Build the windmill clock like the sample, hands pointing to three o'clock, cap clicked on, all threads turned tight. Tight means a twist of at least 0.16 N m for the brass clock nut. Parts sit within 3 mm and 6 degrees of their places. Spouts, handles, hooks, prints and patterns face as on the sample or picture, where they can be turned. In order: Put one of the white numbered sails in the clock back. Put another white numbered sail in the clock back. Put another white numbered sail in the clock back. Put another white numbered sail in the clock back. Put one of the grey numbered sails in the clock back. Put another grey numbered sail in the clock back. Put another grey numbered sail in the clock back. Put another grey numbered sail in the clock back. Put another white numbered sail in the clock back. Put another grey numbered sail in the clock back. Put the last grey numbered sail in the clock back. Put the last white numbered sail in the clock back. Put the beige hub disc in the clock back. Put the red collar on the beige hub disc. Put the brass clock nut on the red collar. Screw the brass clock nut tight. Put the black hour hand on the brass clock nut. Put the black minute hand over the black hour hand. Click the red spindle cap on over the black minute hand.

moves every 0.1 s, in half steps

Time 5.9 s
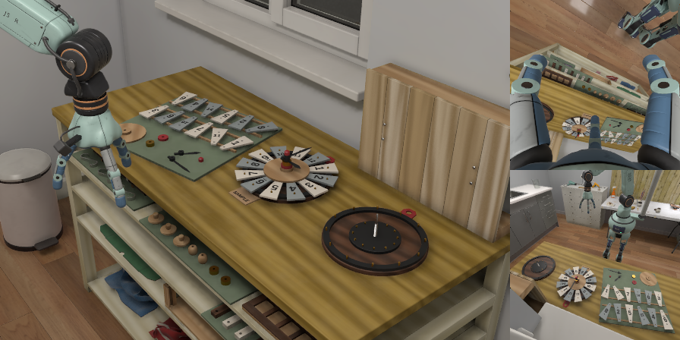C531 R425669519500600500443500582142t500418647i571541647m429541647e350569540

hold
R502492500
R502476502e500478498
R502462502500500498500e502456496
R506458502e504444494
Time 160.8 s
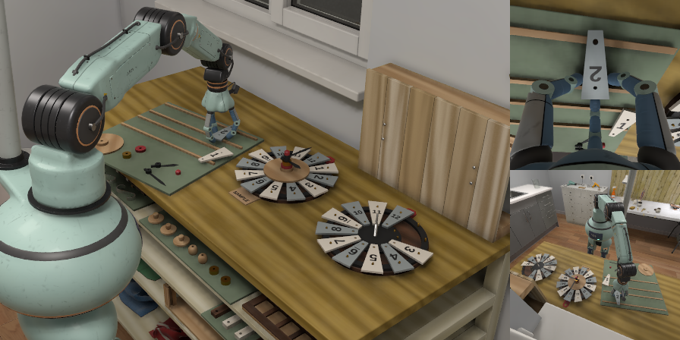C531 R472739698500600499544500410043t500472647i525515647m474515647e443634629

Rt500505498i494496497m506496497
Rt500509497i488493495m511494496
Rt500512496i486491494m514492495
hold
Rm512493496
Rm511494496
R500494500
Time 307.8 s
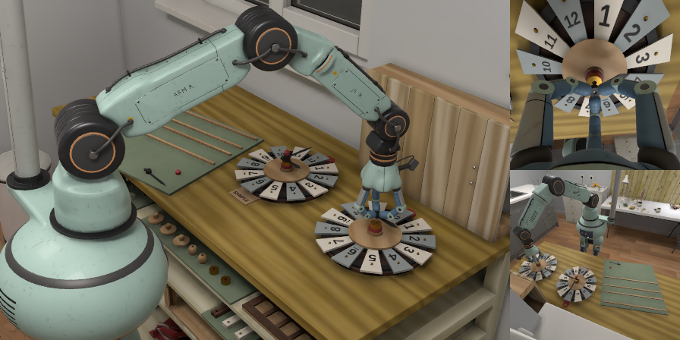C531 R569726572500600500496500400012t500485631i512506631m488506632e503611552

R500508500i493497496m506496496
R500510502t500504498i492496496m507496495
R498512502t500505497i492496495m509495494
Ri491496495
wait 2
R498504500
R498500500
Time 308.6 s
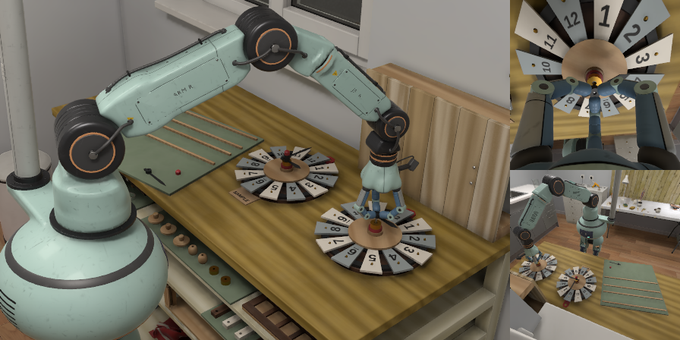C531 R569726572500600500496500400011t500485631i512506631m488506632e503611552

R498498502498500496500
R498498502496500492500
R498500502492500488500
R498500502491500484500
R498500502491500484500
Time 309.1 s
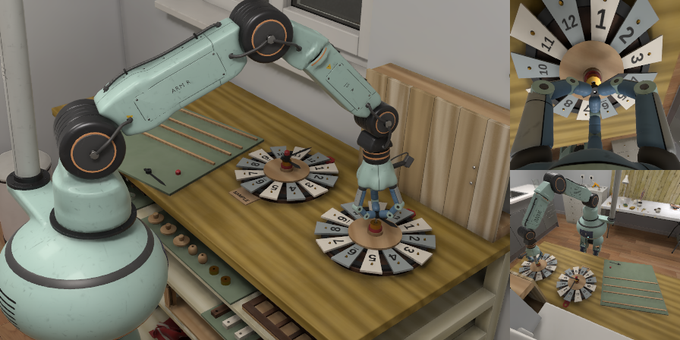C531 R569726572510599494495494400011t500486631i512507632m489506632e501607554

R498500502491500484500
R498500502494500488500
R498498502496500492500
Rm509495493
hold
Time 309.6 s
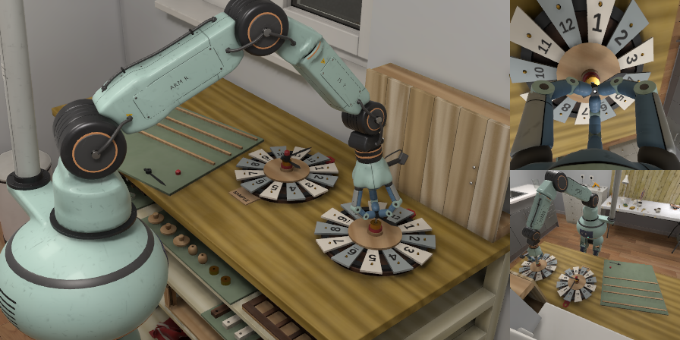C531 R569726572518598490495491401011t500486631i512507632m489506632e498605556

hold
R500502502
R500506500
R500508500
R500512500
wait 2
R500514500t500506497i489494493m511494492
R500516500t500510494i483491487m517491487
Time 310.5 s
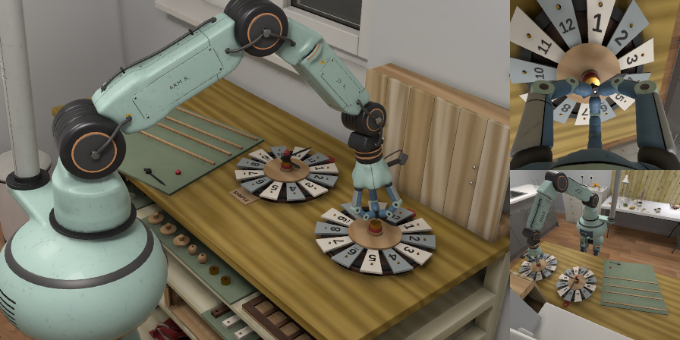C531 R569726572519598490495491401012t500486631i512507631m488507631e499605556

R500518500500496500500t500511493i482490486m517490486
R500520500500492502500m518490486
R500522500500488502500
R498522500498488502500t500512493m517490487
R498520500498486500500
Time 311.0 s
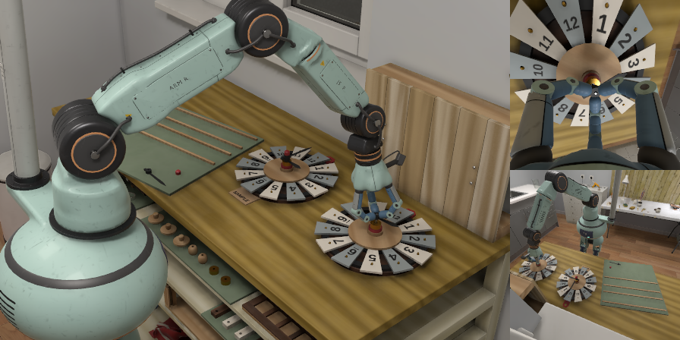C531 R569727572519598491502491400012t500486631i512507631m488507631e499605556

R498518500500486500500
R500516500500492502500
hold
hold
R500518500500504500500
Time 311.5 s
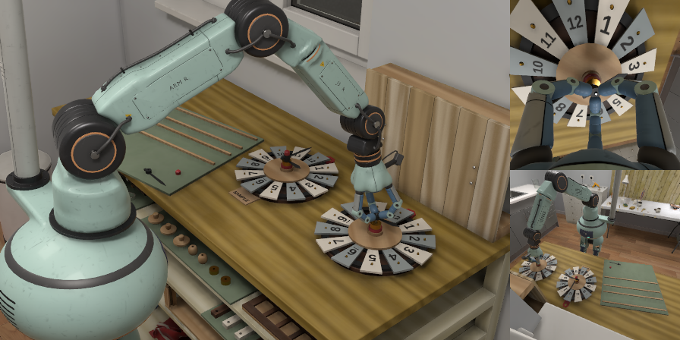C531 R569727572520598492508491401012t500486631i512507631m488507631e499605555

R500522500500508500500
R500524500500512502500
R500526500500514502500
R500526500500514502500
R498526500500512502500
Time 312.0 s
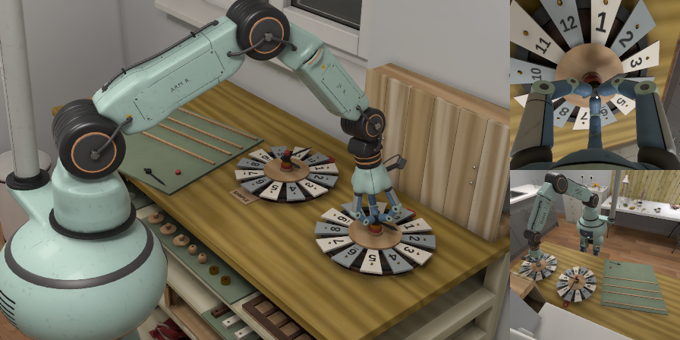C531 R569729572519598491497491400012t500486631i512507631m488507631e500607556

R498526500500510502500
R500526500
R500524500498504500500
R498526500
R498526500500500502500
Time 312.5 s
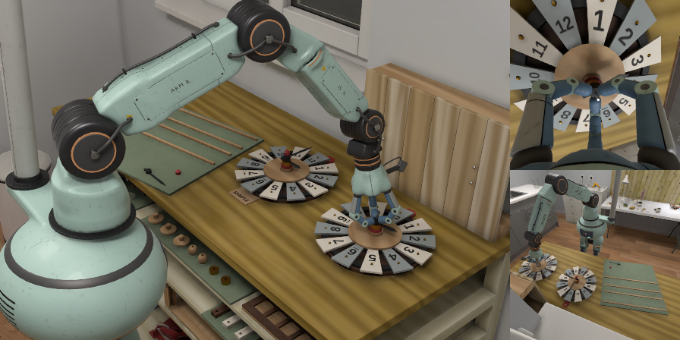C531 R569731572519598489493491401012t500486631i512507631m488507631e500608557

hold
hold
R498512500t500509495i486492491m513492491
R498498500t500503498i495497497m505497497
R500484500t500499500i501500500m499501500
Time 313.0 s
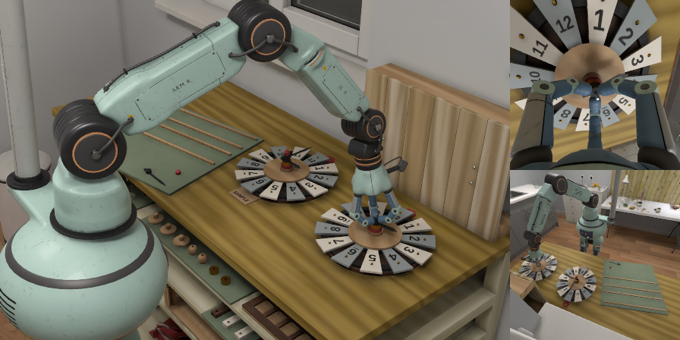C531 R569730572518598489493490401011t500486631i512507631m489507631e500608557

R498466500t500497500i503502500m497502500
R494438504500496500500t500496500
R482426509498486502500t500496501i504502501m496502501
R451444524494464506500t500497501i503502501
R420476541490442510500m497501501
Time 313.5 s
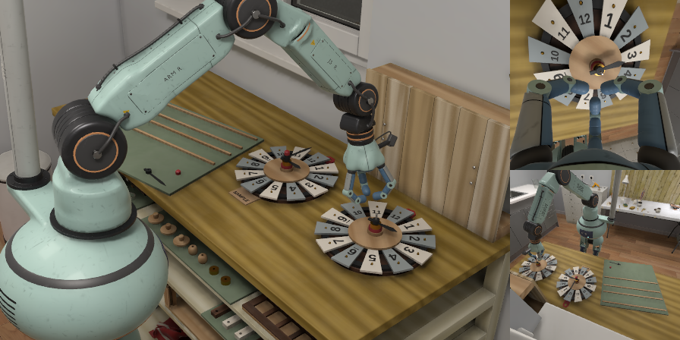C531 R561716576518598490513488402020t500481632i516509632m485509632e493597556

R408498548490430512500m498501501
R408508550490428512500i501501501
R408512550490430512500
R406514548492430512500t500499500
R406512548492428510500
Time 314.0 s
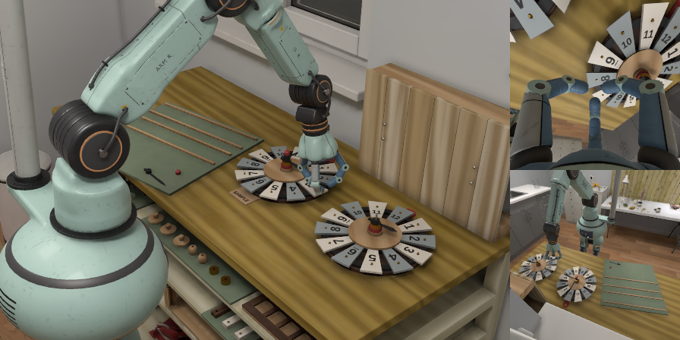C531 R536718589514599492573484433023t500481632i517510632m483510633e482589564

R406512548492428510500
R406512550492430512500
R406512550494428512500
R406512550494428510500
R404512550494428510500
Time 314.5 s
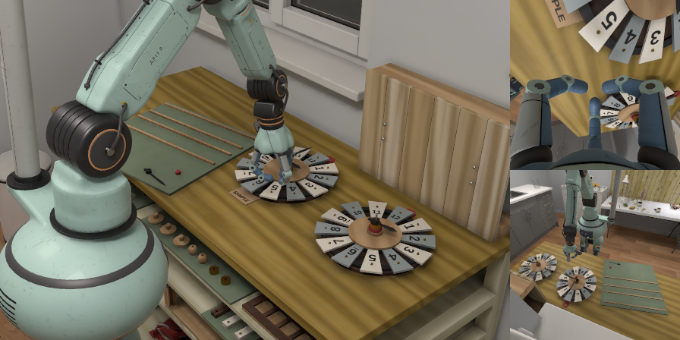C531 R510721603511599493599488496023t500480632i517510632m483510633e472586573

R406510548496428510500
R408510548496428508500
R406512550496430508500
R406512550496430510500
R406512548496428510500
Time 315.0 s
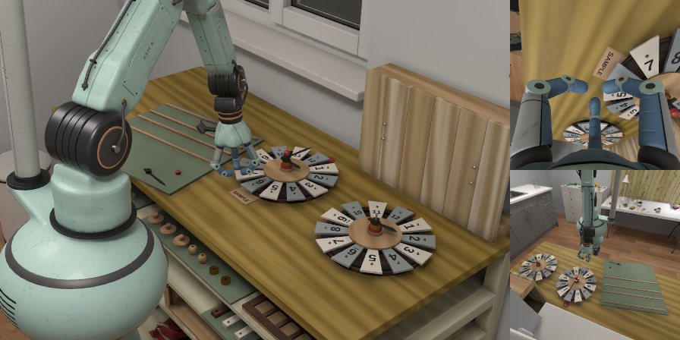C531 R484724617508600495580497560023t500480632i517510632m483510633e460586582

R406512548498428508500
R406512548498428508500
R406512550498428508500
R408512550500428506500
R408510548500428506500
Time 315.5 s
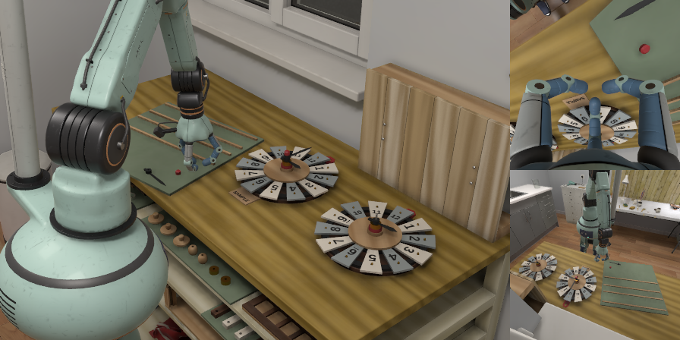C531 R459727631505600497523502597023t500480632i517510632m483510633e447588591

R406510548500428506500
R406512550500426506500
R408512548500428506500
R408514548502428506500
R414524545502434506500
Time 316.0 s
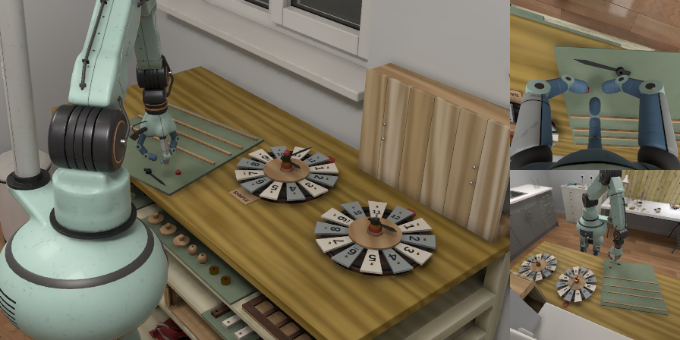C531 R433730645502600499456502590023t500480632i517510632m483510633e433593599

R426536539502444504500
R455538524502466504500
R484534509502486502500
R498520500
hold
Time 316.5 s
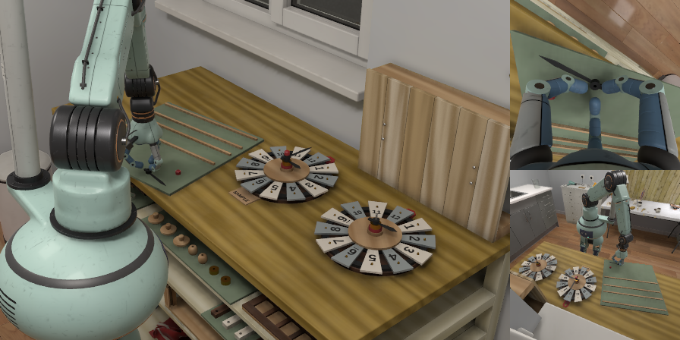C531 R425738649500600500437500578023t500480632i517510632m483510633e427601605

R500500498500500500500
R500500500
R500502502
R500510502500502500500
R500516500500504500500
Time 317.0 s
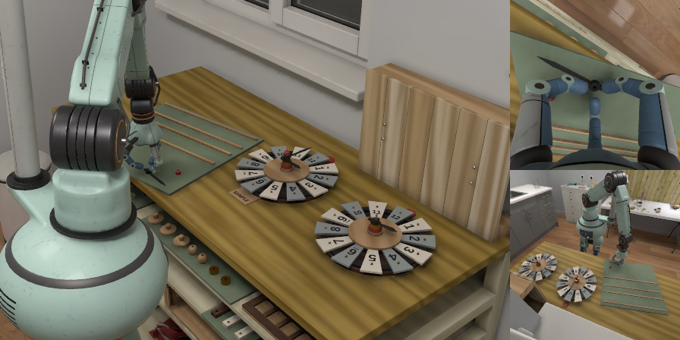C531 R425740649500600500438500578023t500480632i517510632m483510633e427602605

R500518500
R500516500
R500512500
hold
R500502500
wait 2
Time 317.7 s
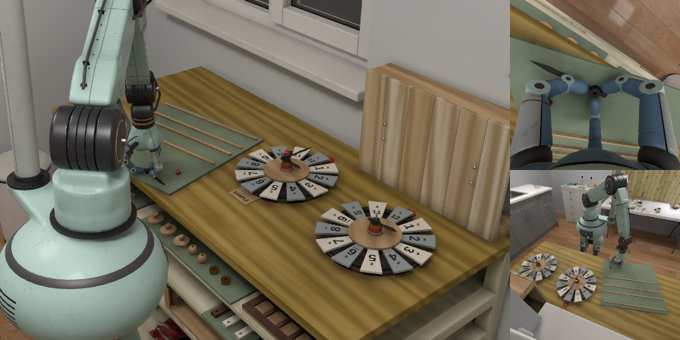C531 R425743649500600500439500579023t500480632i517510632m483510633e427605607

hold
Rt500505500i496497500m504498500
R502500502
Ri496497500m504498500
Rt500504500i496497500m504497500
Ri496498500m504498500
Rt500499500i499500499m501499499
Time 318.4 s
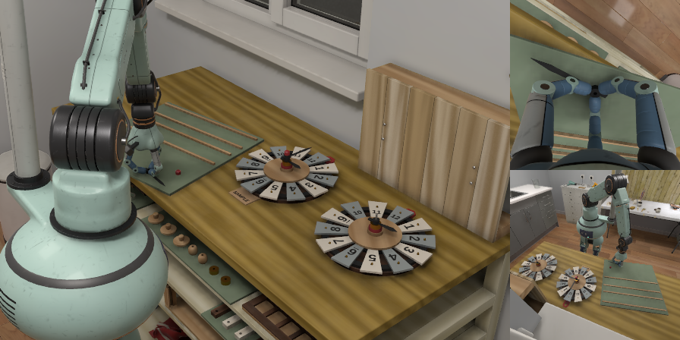C531 R425743649500600500439500579013t500486633i513507634m487507634e428605607

Rt500501499i496498497m504498497
Rt500502498i495498496m504498496
Rt500504498i495497497m505497497
hold
hold
hold
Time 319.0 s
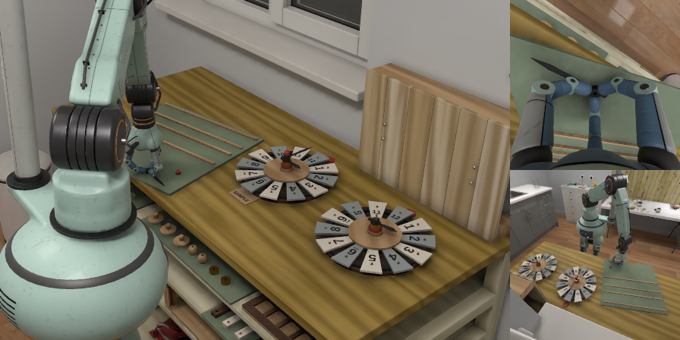C531 R425743649500600500439500579012t500486632i512507632m488507632e428605607

R500492500m505498497
R500478500
R504454496500504500500
R512428492498512500500
R533426481498530500500
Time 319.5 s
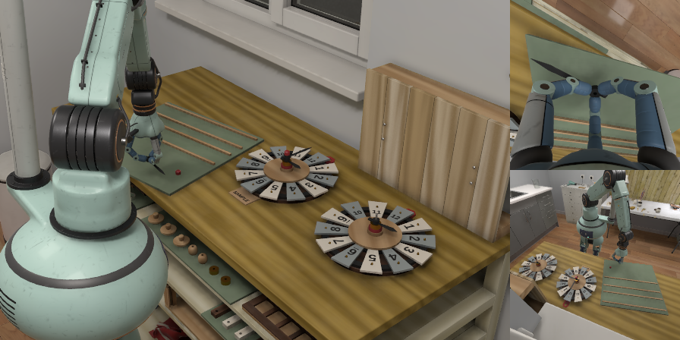C531 R427731648500600500444500583012t500486632i512507632m488507632e428597602

R561442468500554500500
R582466457500572500500
R590484453500582500500
R594492452498584500500
R594494452498584500500
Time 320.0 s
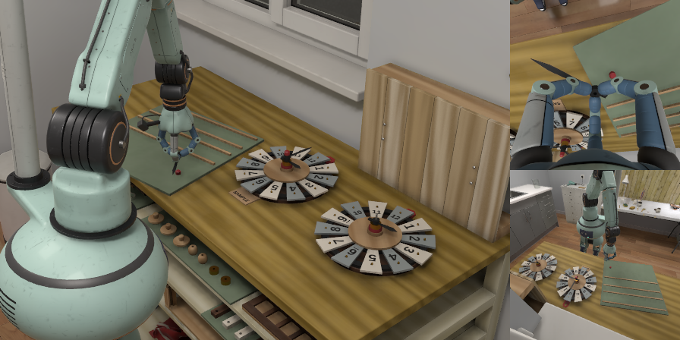C531 R450724636499600499513501599012t500486632i512507632m488507632e441587592

R592496452500584500500
R592496452500584498500
R594496450498584498500
R594496450498584500500
R592494452500582500500
